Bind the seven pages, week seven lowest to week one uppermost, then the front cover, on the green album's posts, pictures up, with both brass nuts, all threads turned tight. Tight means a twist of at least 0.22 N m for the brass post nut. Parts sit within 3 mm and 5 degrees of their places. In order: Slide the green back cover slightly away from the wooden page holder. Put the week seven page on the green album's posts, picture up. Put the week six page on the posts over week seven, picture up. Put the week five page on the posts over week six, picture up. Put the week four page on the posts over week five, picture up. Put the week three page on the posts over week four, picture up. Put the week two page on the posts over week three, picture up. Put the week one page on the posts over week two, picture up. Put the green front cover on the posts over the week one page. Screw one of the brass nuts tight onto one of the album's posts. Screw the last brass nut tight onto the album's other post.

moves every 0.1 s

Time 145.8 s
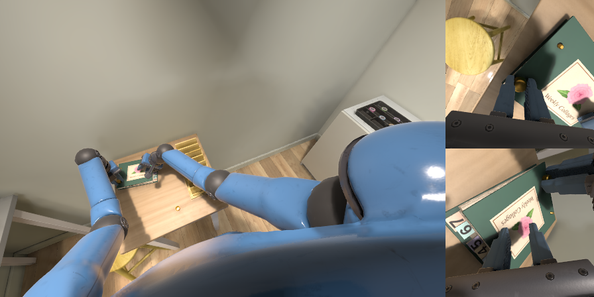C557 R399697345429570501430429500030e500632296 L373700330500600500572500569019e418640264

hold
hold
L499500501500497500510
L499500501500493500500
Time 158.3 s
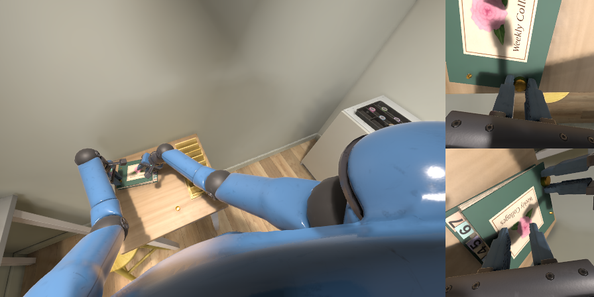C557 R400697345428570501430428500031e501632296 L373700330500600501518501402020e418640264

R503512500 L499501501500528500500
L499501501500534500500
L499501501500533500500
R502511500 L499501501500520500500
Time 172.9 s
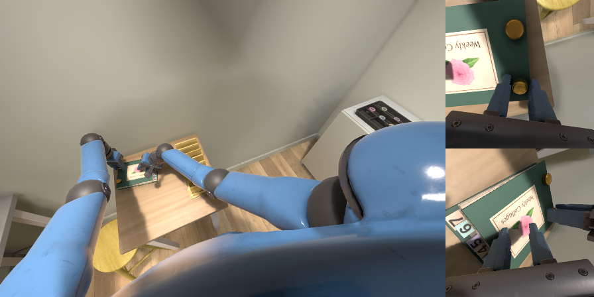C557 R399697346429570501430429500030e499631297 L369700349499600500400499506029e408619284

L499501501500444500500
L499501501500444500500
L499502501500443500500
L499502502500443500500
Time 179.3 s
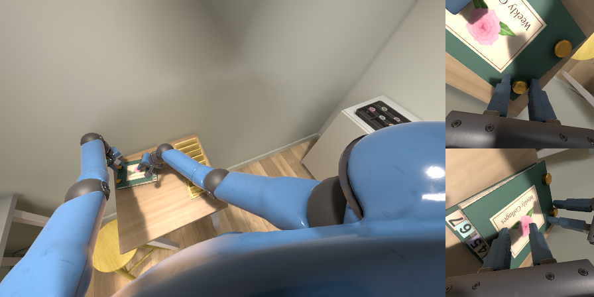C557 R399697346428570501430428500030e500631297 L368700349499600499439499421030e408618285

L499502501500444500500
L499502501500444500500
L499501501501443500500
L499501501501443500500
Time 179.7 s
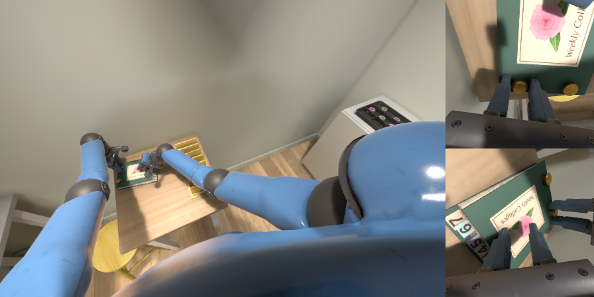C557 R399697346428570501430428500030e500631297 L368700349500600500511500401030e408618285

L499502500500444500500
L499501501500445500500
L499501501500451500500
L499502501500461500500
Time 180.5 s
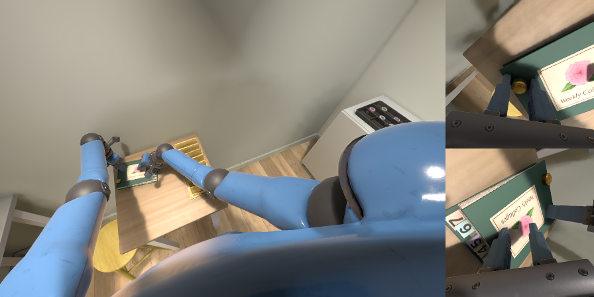C557 R399697346428570501430428500030e500631297 L369700349500600500590500457030e408619284

L499501502500503500470
L499501502500507500500
L499501501499519500500
L499501501499533500500
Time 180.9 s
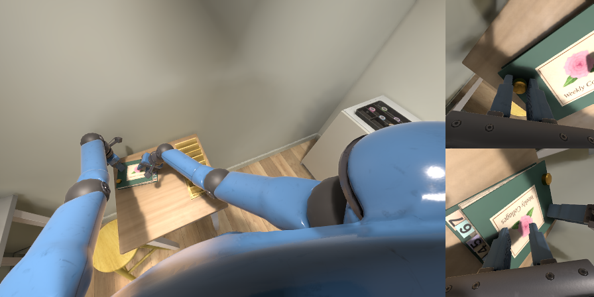C557 R399697346428570501430428500030e500631297 L369700349499600500583500444024e408618285

L499501501500546499500
L499501501500553499500
L499501501499556499500
L499501501499556499500
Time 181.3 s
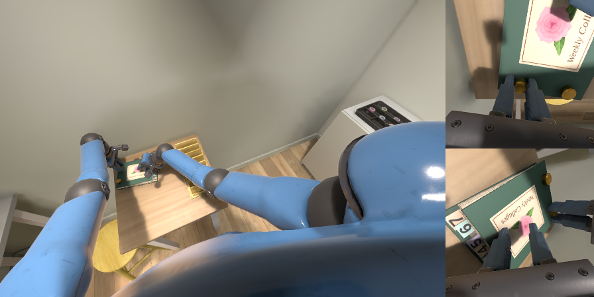C557 R399697346428570502430428500030e499631297 L368700349499600500510500400021e408618285

L499501501499556499500
L499501501499557500500
L499501501499557500500
L499501501499556499500
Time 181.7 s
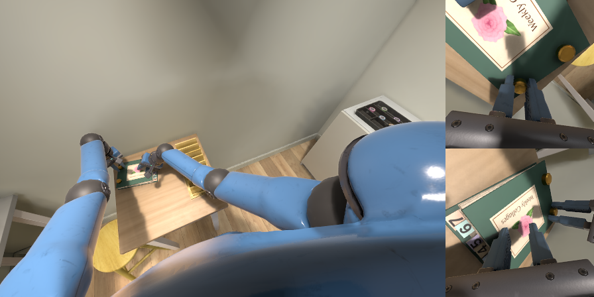C557 R399697346428570502430428500030e500631297 L368700349500600500430500428021e408619284

L499501501499556500500
L499501501499557500500
L499501501499557500500
L499501501499556500500
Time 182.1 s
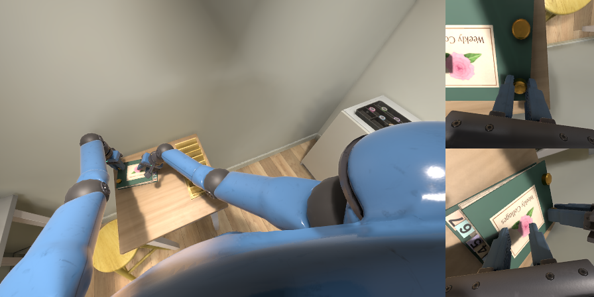C557 R399697346428570502430428500030e500631297 L368700349500600500400500507021e408619284

L499501501499556500500
L499501501499557500500
L499501501499557500500
L499501501499556500500
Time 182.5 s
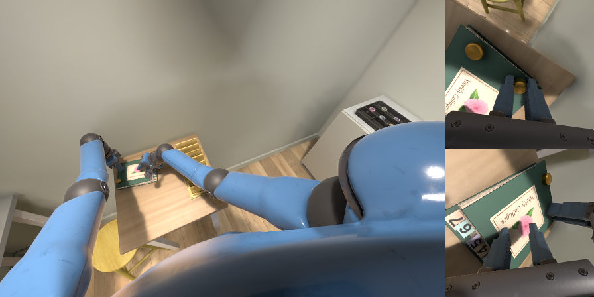C557 R399697346428570502430428500030e500631297 L368700349500600500441500580021e408618285

L499501501499556500500
L500501501499557500500
L500501501500557500500
L500501501500555500500
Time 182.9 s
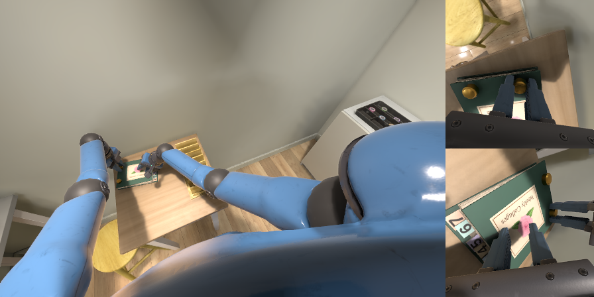C557 R399697346429570501430429500030e500631297 L369700349500600500523500597021e408618285

L499501501499549500500
L499501501500540500500
L499501501500522500500
L499501501499507500500
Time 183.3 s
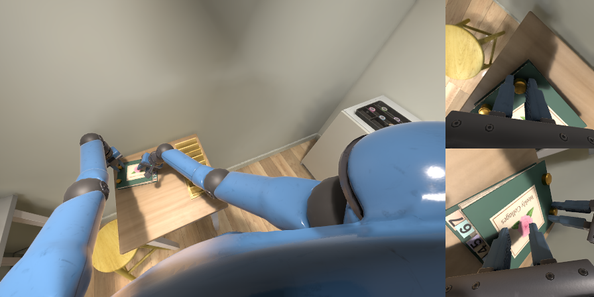C557 R399697346428570501430428500030e500631297 L368700349500600500564500577021e408618285

hold
hold
L500501501500497500510
L500501501500493500509
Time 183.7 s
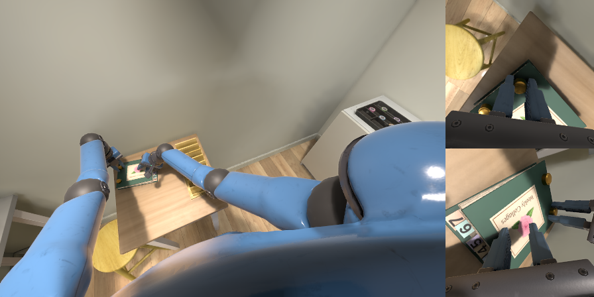C557 R399697346429570501430429500030e500631297 L368700349500600500563500578021e408618285

L500501501500481500500
L499501501500466501500
L499501501499454500500
L499501501500447500500
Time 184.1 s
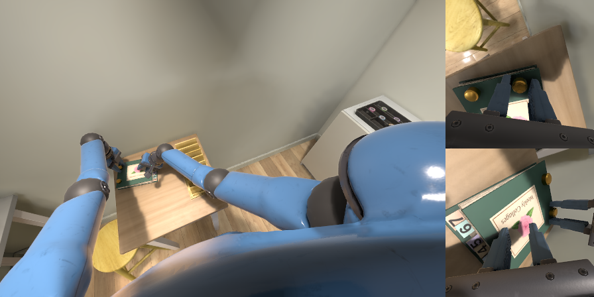C557 R399697346428570502430428500030e499631297 L368700350500600500511500599030e408618285

L499501501500445500500
L499502500500444500500
L498501501500443500500
L499502501500443500500
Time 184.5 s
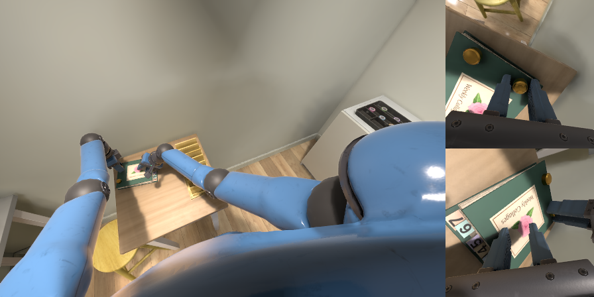C557 R399697346428570502430428500030e500631297 L368700349500600500440500580030e408618285

L499501502500444500500
L499501501500444500500
L499501501500443500500
L499502501500443500500
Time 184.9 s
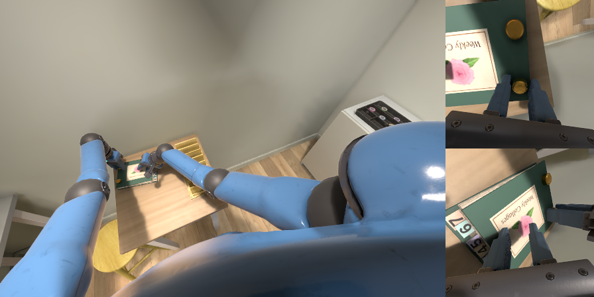C557 R399697346428570502430428500030e500631297 L368700349500600500400500495030e408618285

L499501501500444500500
L499501501500444500500
L499502501500444500500
L499501501500444500500
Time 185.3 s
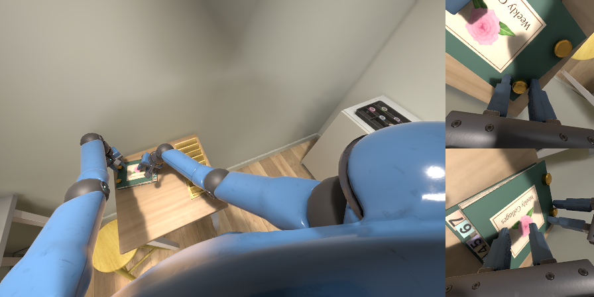C557 R399697346428570502430428500030e500631297 L368700349500600500439500421030e408618285

L499501501500443500500
L499502501500443500500
L499501501500443500500
L500501501500444500500
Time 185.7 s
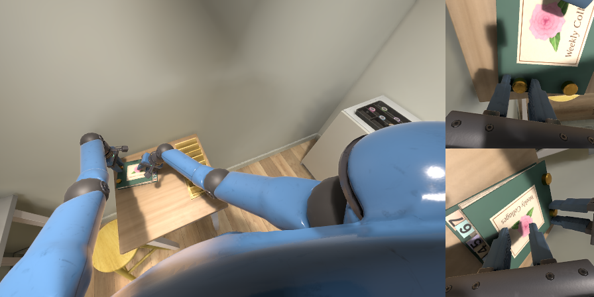C557 R399697346428570502430428500030e500631297 L368700349500600500521500402030e408618285

L500502501500444500500
L499502501500445500500
L498501501500451500500
L499501501500460500500
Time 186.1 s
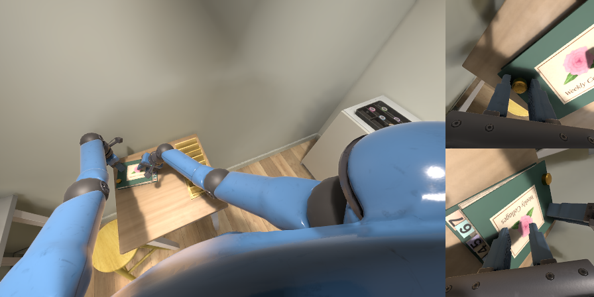C557 R399697346428570502430428500030e500631297 L368700349500600500584500446030e408618285

L499502501500477500500
hold
L499501501
hold
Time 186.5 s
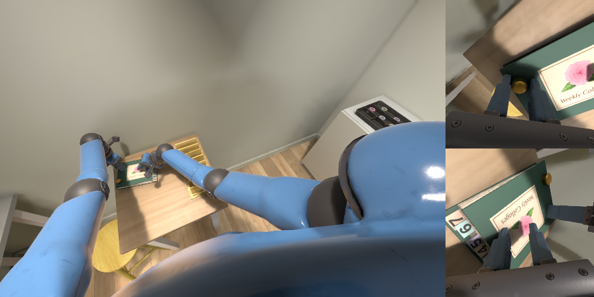C557 R399697346428570502430428500030e500631297 L368700349500600500590500457030e408618285

hold
L499501501500503500470
L499501501500507500500
L499502501500519500500
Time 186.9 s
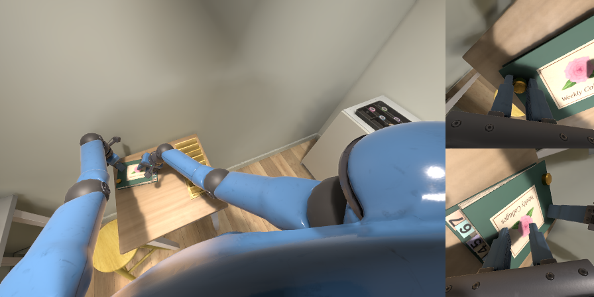C557 R399697346428570501430428500030e500631297 L368700349500600500586500449021e408619284

L499501501500533500500
L500501501499545500500
L500501501499553500500
L500501501500556499500
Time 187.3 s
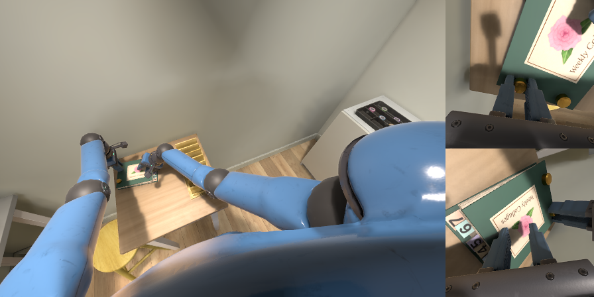C557 R399697346429570501430429500030e500631297 L368700349499600500531500405020e408619284

L500501501499557499500
L500501501499557500500
L500501501499556500500
L500501501499556499500
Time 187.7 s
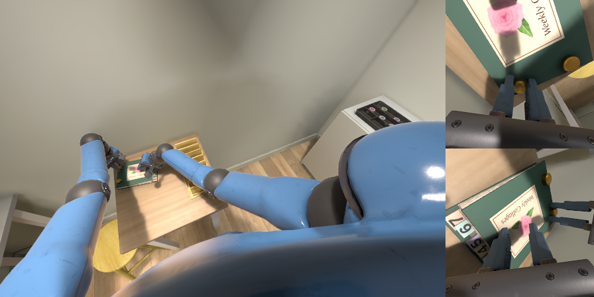C557 R399697346429570502430429500030e500631297 L368700349500600500448500415020e408619284

L500501501499557500500
L500501501499557500500
L500501501499556500500
L500501501499556500500
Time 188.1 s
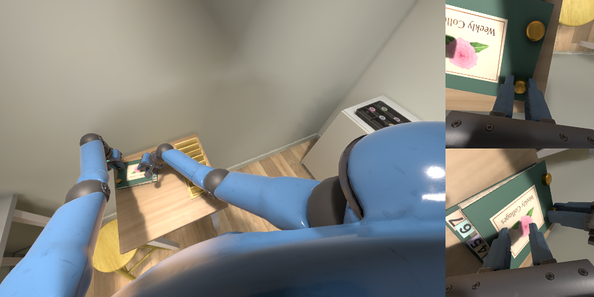C557 R399697346429570502430429500030e500631297 L369700349500600501401500485020e408619284

L500501501499557500500
L500501501499557500500
L499501501499556501500
L499501501499556501500
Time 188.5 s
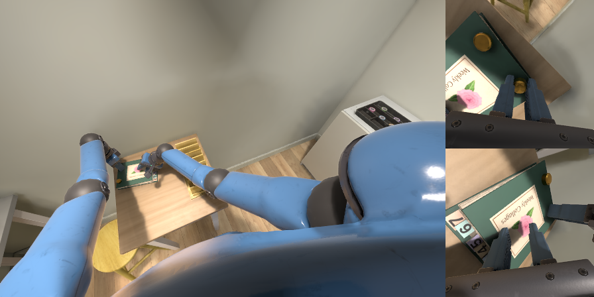C557 R399697346429570501430428500030e500631297 L369700349500600500425500566020e408618284

L499501501499557500500
L499501501499557500500
L499501501499556500500
L499501501499556500500
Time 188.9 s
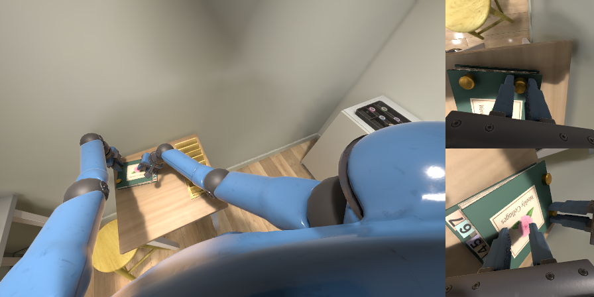C557 R399697346428570502430428500030e500631297 L368700349500600500491500600020e408618285

L499501501500555500500
L499501501500549500500
L499501501499540500500
L499501501500523500500
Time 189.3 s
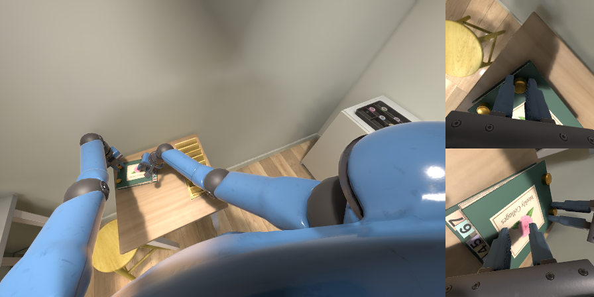C557 R399697346428570502430428500030e500631297 L368700349500600500563500577020e408618285

hold
hold
hold
L499501501500497500510
